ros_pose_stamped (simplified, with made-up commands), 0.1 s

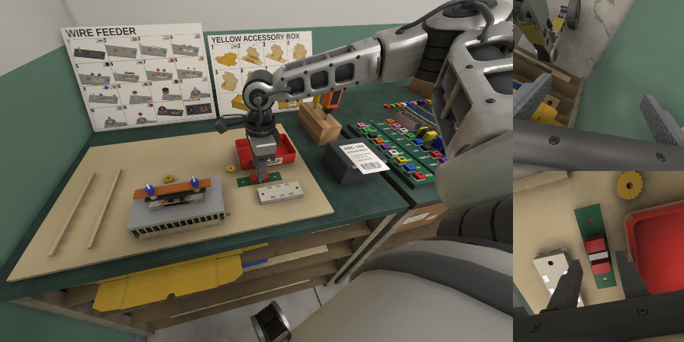R 424 -234 52, 0 0 -100, 95 -30 0, 42. L 20 375 246, 0 0 -100, 0 100 0, 110. Base. Head -30 45. Camera 110 -41 409, 61 -36 -70, -51 -86 0
right_pose: {position: {x: 0.4243, y: -0.2339, z: 0.0520}, orientation: {x: 0.805, y: 0.593, z: 0.001, w: 0.002}}
right_gripper: {position: 0.0417}
left_pose: {position: {x: 0.0197, y: 0.3749, z: 0.2461}, orientation: {x: 0.000, y: -1.000, z: 0.000, w: 0.000}}
left_gripper: {position: 0.1100}
base: {forward: 0.0000, left: 0.0000, turn_left: 0.000}
head: {pan: -0.531, tilt: 0.781}

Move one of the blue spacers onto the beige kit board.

right_pose: {position: {x: 0.4244, y: -0.2305, z: 0.1025}, orientation: {x: 0.805, y: 0.593, z: 0.000, w: 0.001}}
left_pose: {position: {x: 0.0196, y: 0.3750, z: 0.2458}, orientation: {x: 0.000, y: -1.000, z: 0.000, w: 0.000}}
